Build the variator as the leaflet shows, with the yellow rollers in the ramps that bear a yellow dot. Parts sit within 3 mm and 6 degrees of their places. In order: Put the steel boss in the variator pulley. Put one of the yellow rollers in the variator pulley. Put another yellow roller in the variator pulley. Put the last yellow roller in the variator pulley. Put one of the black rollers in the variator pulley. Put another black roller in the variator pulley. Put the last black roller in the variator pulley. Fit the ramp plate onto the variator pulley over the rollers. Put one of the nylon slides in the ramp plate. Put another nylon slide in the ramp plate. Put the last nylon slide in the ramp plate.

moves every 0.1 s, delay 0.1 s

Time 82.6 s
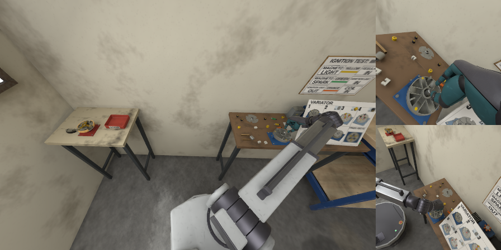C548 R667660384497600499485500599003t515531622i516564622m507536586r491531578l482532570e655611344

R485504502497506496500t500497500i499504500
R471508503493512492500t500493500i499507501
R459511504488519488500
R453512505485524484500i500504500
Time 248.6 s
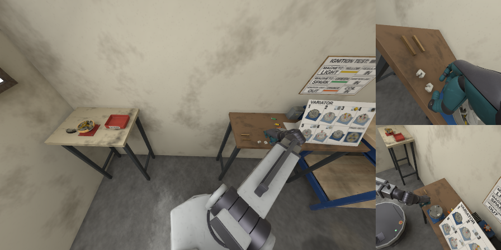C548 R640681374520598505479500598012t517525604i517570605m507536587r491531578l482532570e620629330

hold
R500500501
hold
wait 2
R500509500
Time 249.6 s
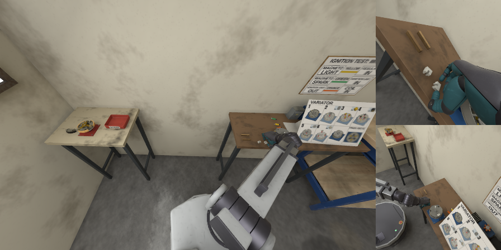C548 R640687374520598504479500598012t517525604i517570605m507536587r491531578l482532570e620634330

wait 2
R499500501
Rt500502500i500498500
Rt500505500i501495500
hold
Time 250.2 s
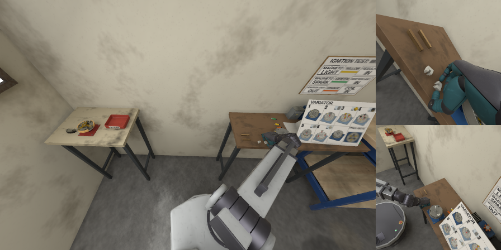C548 R640688374520598504479500598011t517526604i517569605m507536587r491531578l482532570e620634330

Ri501495499
Rt500502500i500496499
hold
Rt500502500
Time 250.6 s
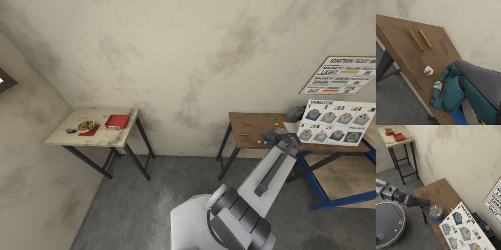C548 R640688374520598504479500598004t517531604i518563605m507536587r491531578l482532570e620634330

Rt500499500
Rt501501499i501497499m500499497r500499497l501500498
Rm500498496r501499496l502499497
Rt501503499i501496499m500498496l502499496
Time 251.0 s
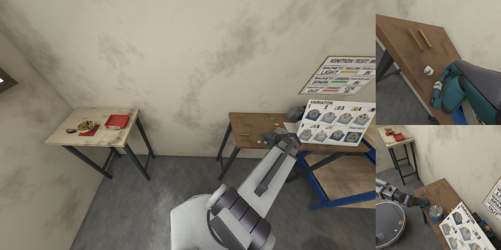C548 R640688374520598504479500598003t518531604i519562604m507535585r491531577l482531568e620634330

Ri500496498m500498496r500499496l501499496
Rt499503499m500498496r500499496l501500497
Rm500498496r500499496l501500498
Rm500499496r500499496l501500498
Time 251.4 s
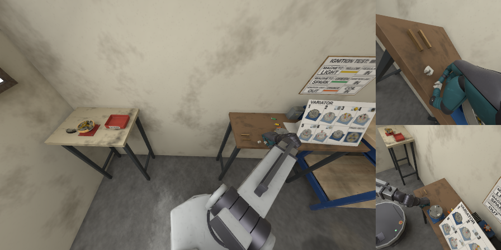C548 R640688374520598504479500598000t518532604i518562604m507533580r492530573l483531564e620634330

R500498501
R501486502499502500500
R504472504499507500500
R511464511499519501500m500501499r500500498l500501500
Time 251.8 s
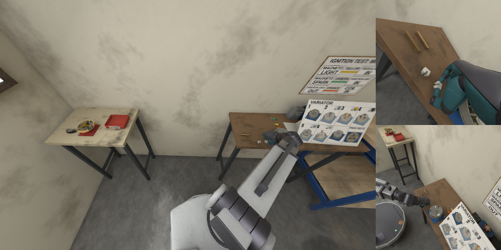C548 R640682374520598503484501599000t518532604i518562604m507533577r492529571l483530562e620629331

R519463517499531502500t500501499
R524471521498537502500i501496499r500501498l500501501
R526481522498539501500m500500501
R526489522498539501500
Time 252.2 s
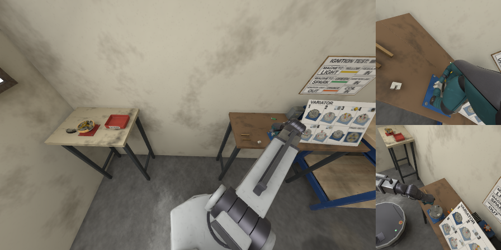C548 R650670382514599491534504594001t518532604i519562605m507534577r492530570l483531562e619618342

R526494522498539501500r500500499
R525498521498538501500i500497498m500500501r499500500l500500502
R523501519498537501500t500500499m500501502r500500501l500500503
R517504514498530501500m500501503r500500502l500500504
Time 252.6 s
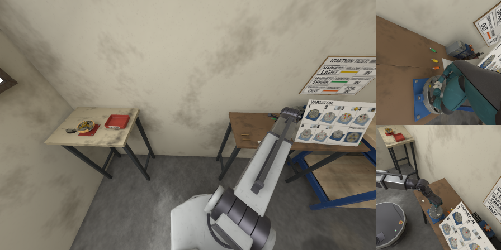C548 R659668389505598483574508567000t518532604i518562605m507533578r492530570l483531562e621616355

R510506509498521500500m500501503r500500502
R504504504499511500500t500502499i501496498m500500501r499500500
Rm500500499r500500497l501500499
Rt500503499m500499497l501500498
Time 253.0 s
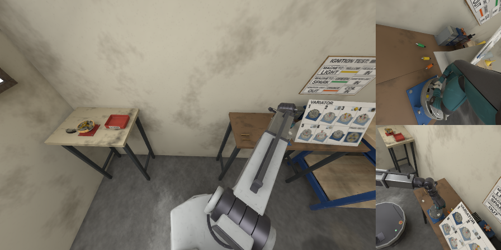C549 R663670391498598481589510544001t518532604i519562604m507534580r491530573l482531565e624617366

R500500501499500499500m500499497r500499496l501500498
Rm500499497r500500496l501500498
hold
Rt500501498l501500500
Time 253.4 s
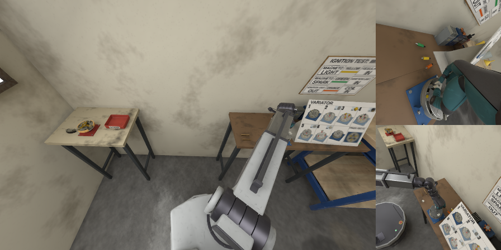C548 R663670391499598481589509544000t518532604i519562605m507533577r492530569l483531562e624617367

R499500501r500500499
Rt500501499i500497499m500500501l501500502
Rr499500500
Rt500502499i501496498l501500501
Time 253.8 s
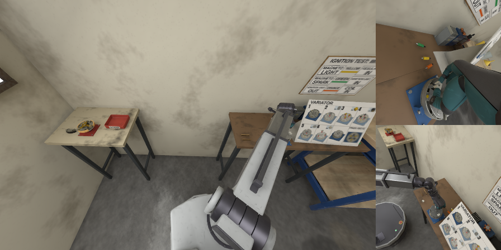C548 R663670392499598481589509544000t518532604i518562605m507533577r492530569l483531562e624617367

Rm500500499r500500498
Ri501496498r500500498
R499502500501500501500
R499504500
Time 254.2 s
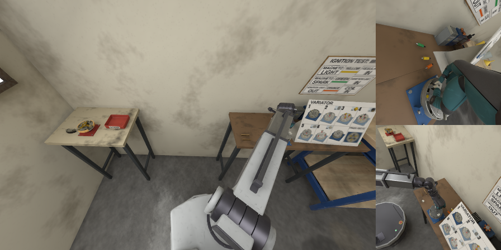C548 R663670391499598481589510544000t518532604i519562605m507533576r492530569l483531562e624618367

R499504500m500500501r500500499
hold
R499501501t499501499r499500500l501501501
R498501501i500497499m500501501l500501502
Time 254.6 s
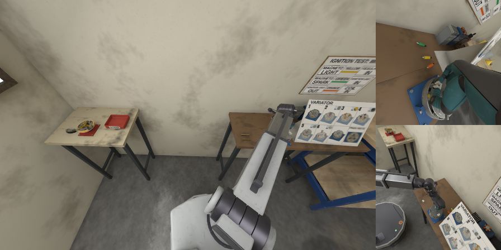C548 R662671391498598481589510544000t518532604i519562605m507533577r492530569l483531562e624618366

R498501501m500501502
R499501502t500501499
R499501502i501496498l501500501
R499501501m499500500r500500499
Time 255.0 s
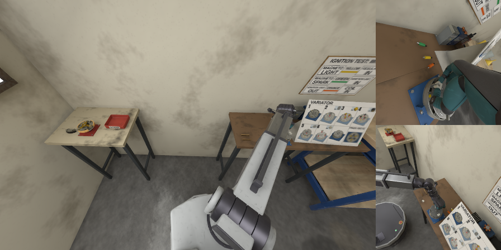C548 R662672392498598481589510544001t517532604i518562605m507534578r491530570l482531563e624619366

R499501501500500499500l501500500
R500501501500500498500m500500499r500500498
R500501501500500497500
R500500501500500497500m500500498l501500500
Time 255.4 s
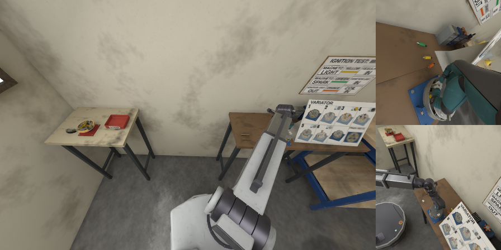C548 R662672392501598482589508544001t518532604i519562605m507534578r492530570l482531563e623620366

R500500501498500497500r500500498
R499501501497500497500l501500500
hold
R500500500
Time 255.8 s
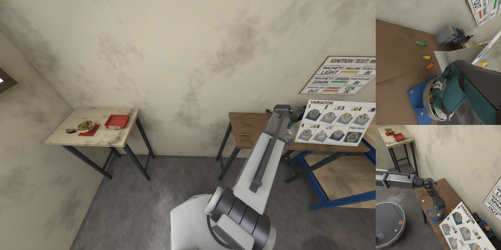C548 R662672392504598479590505544001t518532604i519562605m506534576r492530569l482531562e621621367

hold
hold
Ri500497499
Ri500499500r500500499
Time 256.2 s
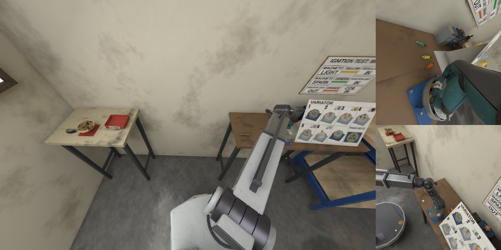C548 R663672391504598479590506544001t518532604i519562605m506534576r492530569l482531562e621621367

Rt500499500i500501500r500500501l500500501
Rr499500500l499500500
Rt500498500i500501500r500500499l500500499
Ri500501500r500500499l501500500
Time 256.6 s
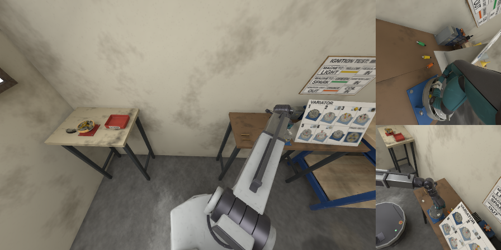C548 R663672391504598479590505544002t518531604i519563605m506534576r491530570l481531562e621621367

Rt500496500i500503500l501500500
Rt500494500i499508500m500501503r500500503l500501502
Rt500496500m500501507l500500502
Ri498506501m500502507r500501503l500501502
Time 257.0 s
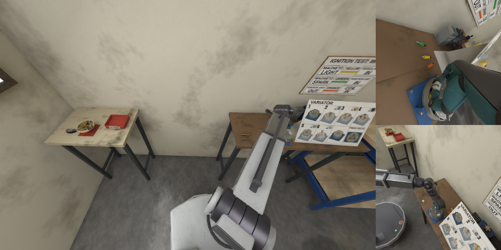C548 R663672391504598479590505544010t518526604i518568605m506534578r492530571l482531562e621621367

Ri498504501m500502506r499501506l500501507
Ri499502500
Rm500501502r500501503l500501502
Ri500499500m500500502r500501501l500501502
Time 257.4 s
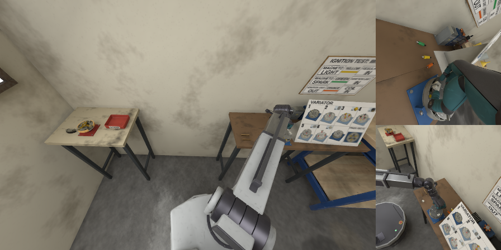C548 R663672391504598479590505544014t518526604i517573605m507536585r491531577l482532569e621621367

hold
R498499501i500498500r500500501l500500503
R493491498i500498500l500500501
R485484493500502499500i500498500l501500501
